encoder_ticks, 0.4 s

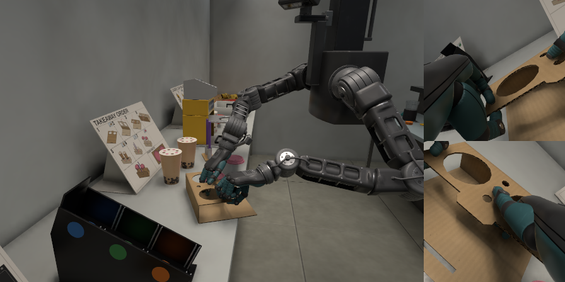R joints 70 -9 -93 69 -131 59 -119, 485 248 783, -15 7 -99, 87 49 -10, 0, tips 57 105 71, 21 103 125, 1 87 123, -12 102 123. L joints -29 38 10 128 -5 -43 48, 477 412 813, 48 13 -87, -84 -22 -50, 1, tips 18 -34 109, 19 -55 103, 6 -45 63, -10 -43 56. Torso joints 271. Camera 515 1173 1246, 0 -96 -30, -100 0 0
2848,1947,986,2831,560,2715,692,0,57,105,71,21,103,125,1,87,123,-12,102,123,1722,2483,2165,3501,1986,1562,2600,1,18,-34,109,19,-55,103,6,-45,63,-10,-43,56,271

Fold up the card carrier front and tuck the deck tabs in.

2839,1944,988,2813,586,2719,673,0,56,105,73,21,103,125,0,89,122,-14,109,118,1720,2485,2164,3502,1989,1559,2598,0,18,-37,106,19,-54,104,6,-45,63,-10,-43,56,270
